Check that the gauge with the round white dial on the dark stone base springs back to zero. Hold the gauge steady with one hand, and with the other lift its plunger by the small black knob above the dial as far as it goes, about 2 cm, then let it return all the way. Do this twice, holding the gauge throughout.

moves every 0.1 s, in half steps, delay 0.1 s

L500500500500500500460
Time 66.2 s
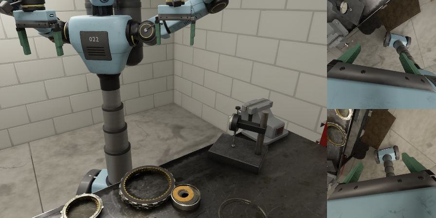C525 R399539443499600500402499522110e349498496 L507537472500600500403500523110e552500528

L498508496497496505460
L497520491491488511460
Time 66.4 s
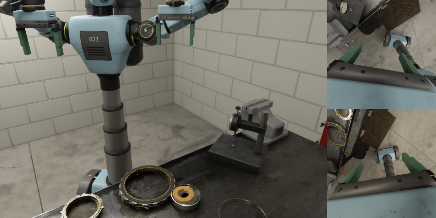C525 R399539443499600500402499522110e349498496 L507537472499600500403500523099e552500528

L496530485486482514463
L493536481482478519500
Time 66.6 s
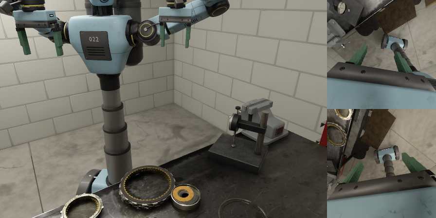C525 R399539443499600500402499522110e349498496 L506540470494600494401495515063e555506529

L493538478480478523500
L494536477480478523500
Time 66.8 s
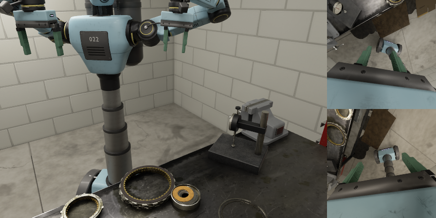C525 R399539443499600500402499522110e349498496 L505545467486598486401487508055e557513531

L498534477481476521500
L501532477481474521500
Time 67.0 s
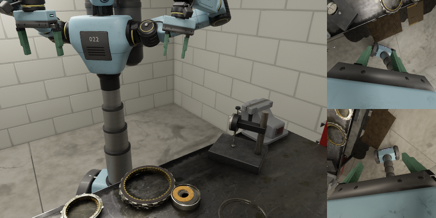C525 R400539443499600500402499522110e349498496 L505548465481596479402481502055e558514534

L505528474480476523500
L508524474480476523500
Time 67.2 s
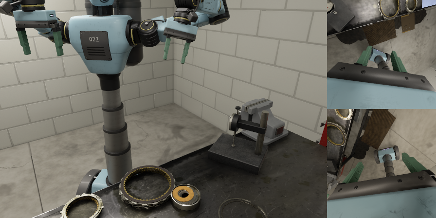C525 R399539443500600500402500522110e349498496 L505552462474591468405471493055e558513542

L512522474478476522500
L514520476480476520500
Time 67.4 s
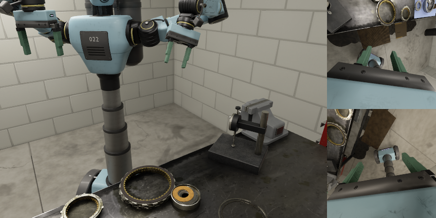C525 R400539443499600500402499522110e349498496 L506554459470586459408462487055e557513548

L515518477481476521500
L518518476480476523500
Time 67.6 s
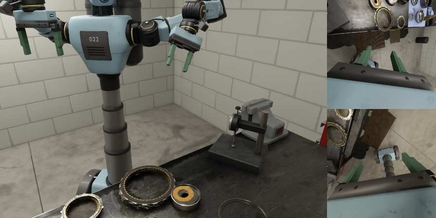C525 R399539443499600500402499522110e349498496 L507556457468582452412456483055e557513550

L523516477478476522500
L526514479480476520500
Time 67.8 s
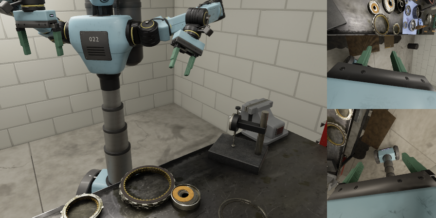C525 R399539443499600500402499522110e349498496 L510558453466573441419445478055e556513556

L529514481481476521500
L534518482480476523500
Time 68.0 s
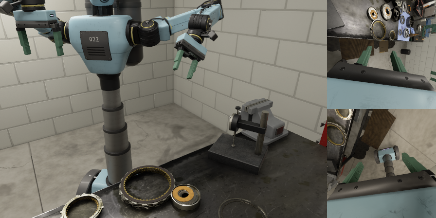C525 R399539443499600500402499522110e349498496 L512559452466568435424439476055e556513557

L540522483480476523500
L543526485481476521500
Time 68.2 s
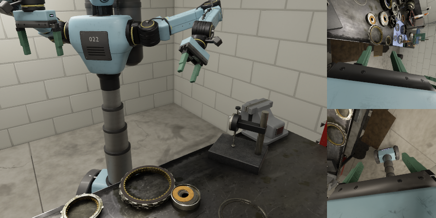C525 R399539443499600500402499522110e349498496 L516562450467560427432431474055e555514560

L545526489482476519500
L542528494483478518500
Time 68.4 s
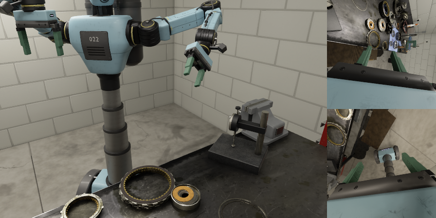C525 R399539443499600500402499522110e349498496 L521564448469552421441424473055e555515562

L541528496483480518500e493462481
L550532497482480519500e498472474
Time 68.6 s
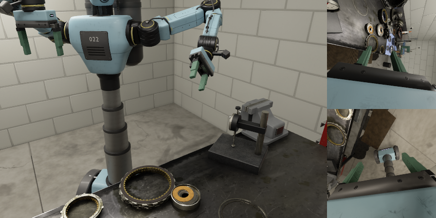C525 R399539443499600500402499522110e349498496 L525568447472545415448419474055e555514562

L559538498481478518500e507506483
L564540502480476520500
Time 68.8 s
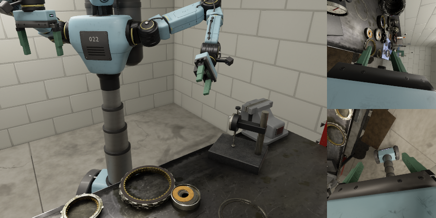C525 R399539443500600500402500522110e349498496 L531571447476537411456413476055e554510559

L569542505480474523500
L568542509480474523500
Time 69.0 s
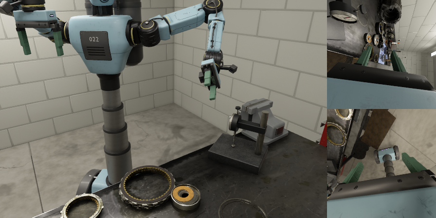C525 R400539443499600500402499522110e349498496 L538576447482529406466409479055e556513558

L568542509481476521500
L572544511481476521500
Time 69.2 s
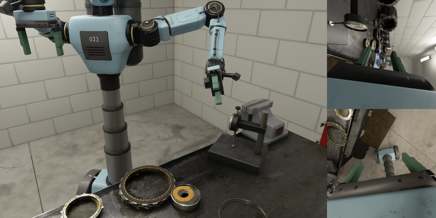C525 R399539443499600500402499522110e349498496 L545581448489520403476405483055e557517557

L574546515481476521500
L570544518481476521500
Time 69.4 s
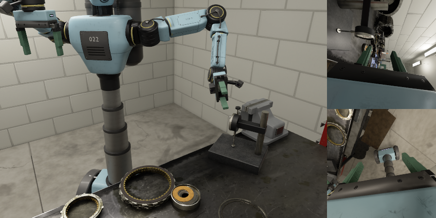C525 R399539443499600500402499522110e349498496 L556587450498511401487401490055e559523553

L564538519483480518500
L552532515487484513500
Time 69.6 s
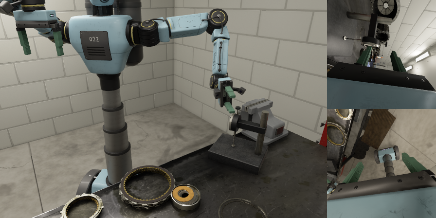C525 R400539443499600500402499522110e349498496 L561590451504506400493400494055e560525551

L538524511491488511500
L523514505496492507500
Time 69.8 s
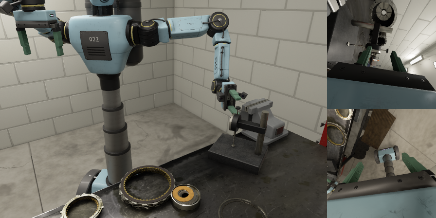C525 R399539443499600500402499522110e349498496 L566594453508501400498400498055e560528548

L509504501498496503500
L502502501
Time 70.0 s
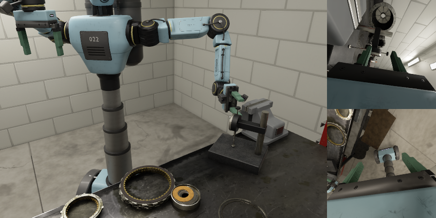C525 R399539443499600500402499522110e349498496 L568595453511500401500400500055e561530546

hold
hold
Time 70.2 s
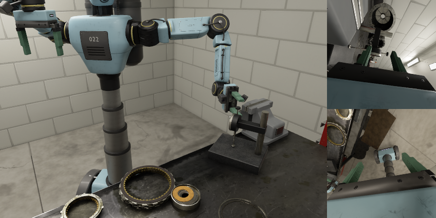C525 R399539443499600500402499522110e349498496 L568595453511500401500400500055e561530546

hold
L500508474
L502518446501500498500
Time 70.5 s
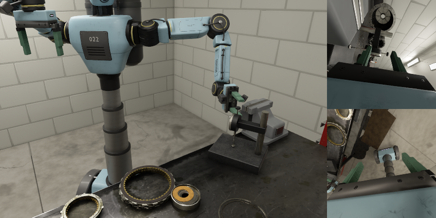C525 R399539443499600500402499522110e349498496 L568595453511500401500400500055e561530546

L504526426e500524431
L508524419e498526420
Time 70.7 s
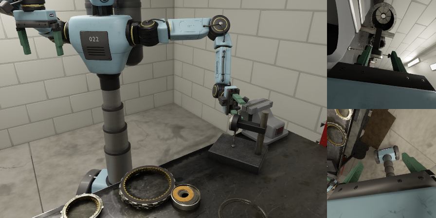C525 R399539443499600500402499522110e349498496 L568597448511500401500400500055e561532541

L506516425e497522433
L506506437e494518451
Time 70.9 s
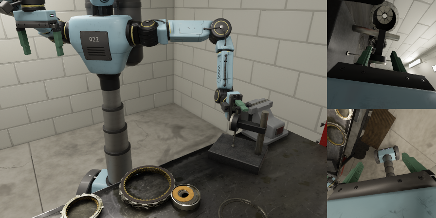C525 R400539443499600500402499522110e349498496 L569600437511500401500400500055e560536529

L505502453
L505500463
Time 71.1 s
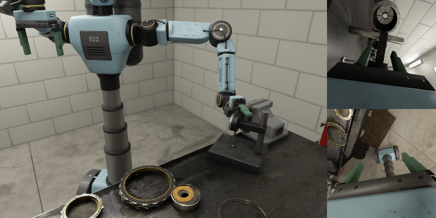C525 R399539443499600500402499522110e349498496 L570600431511500401500400500055e560538526

L504500472498500499500
L502500482
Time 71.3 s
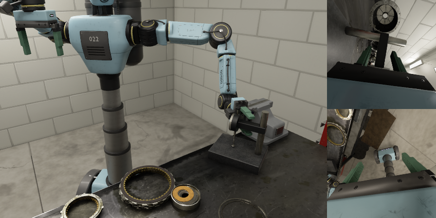C525 R399539443499600500402499522110e349498496 L570600427511500401500400500055e559539523

L501500491
hold
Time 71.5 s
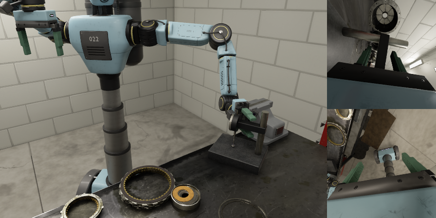C525 R399539443499600500402499522110e349498496 L570600425511499401500400500055e559539523

hold
L500500500500500500460
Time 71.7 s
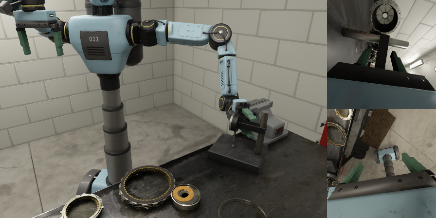C525 R399539443499600500402499522110e349498496 L571600425511499401500400500055e559539522

L500500500500500500460
L500500500500500500460
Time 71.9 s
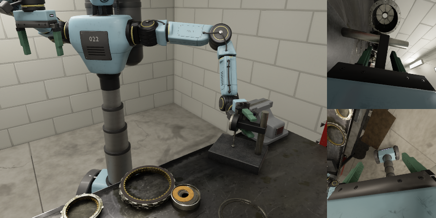C525 R399539443499600500402499522110e349498496 L571600425511500401500400500038e559539522

L500500500500500500469
hold
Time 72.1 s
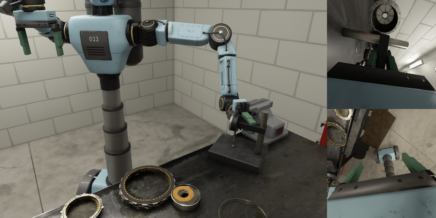C525 R399539443499600500402499522110e349498496 L571600425511500401500400500024e559539523

hold
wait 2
R509512494493494496460 L500488500
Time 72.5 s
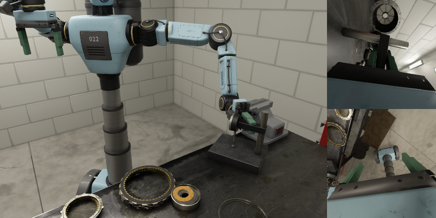C525 R399539443499600500402499522110e349498496 L571600425511500401501400500024e559539523

R520526487486488493460 L500476500
R527534482481482492460 L500458500
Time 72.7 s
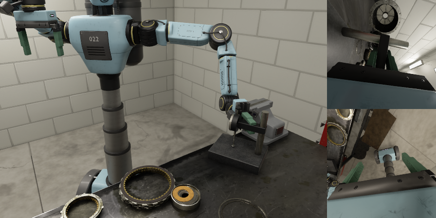C525 R400540442501600498402501520109e349498496 L571600425511500401501400500024e559539523

R529536481478480490460 L500440500
R530536487476478486460 L500422500
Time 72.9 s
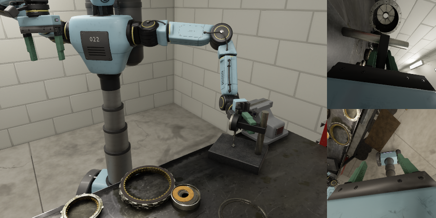C525 R405545439505599490401506512073e347501495 L571599425511502401499400497024e560537527

R532532488476478486469 L494406498493498503500
R535532487476478486500 L481420499
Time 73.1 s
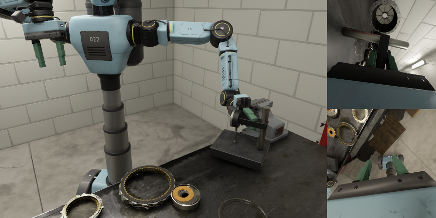C525 R409549437511598482401511502044e344503494 L571593425511502401498400498024e561534532

R538530489476478486500 L470434502
R539528492476478486500 L453458505
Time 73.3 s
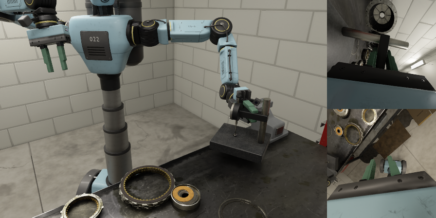C525 R412552436515596476401515496035e344504494 L570588425511502401498400498024e561533534

R539524492474478488500 L439466505
R538522497474478488500 L422472509
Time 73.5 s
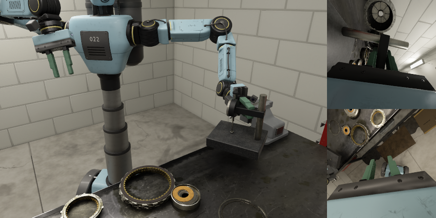C525 R417555434522592469403519486035e342507493 L566585426512502401497400498024e561532536

R539520499476478486500 L412474509
R540518500477478487500 L409476511
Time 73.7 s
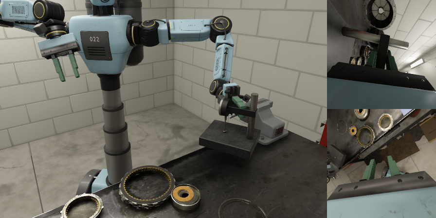C525 R422558433529588463405521476035e342510493 L558585427512501401497400498024e561532536

R541516503476478489500 L409476511
R543514507474478488500 L410478510495500504500
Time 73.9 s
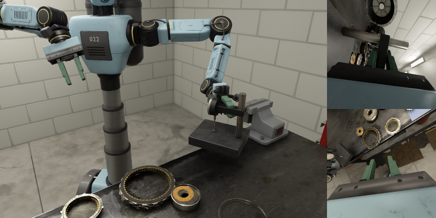C525 R428561433538582457410523464035e341513492 L546585428512502401498400498024e561533534

R544514510476478486500e498518496 L408478509
R542512513476478486500 L405478509
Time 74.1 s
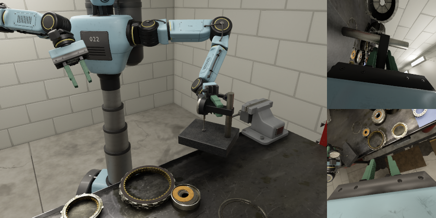C525 R434562433546576453414523454035e341516491 L537585430512502401497400498024e560534531

R542510516476478486500 L406476512
R541508518477478487500 L407478513
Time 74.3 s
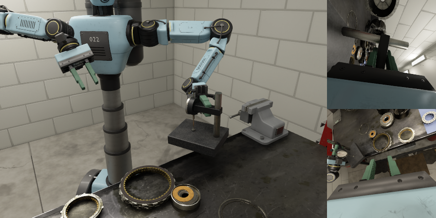C525 R437564434551571451418523447035e341517491 L530585430512502401497400498024e560535529

R542506520476478489500 L407478510
R541506525474478488500 L408480509
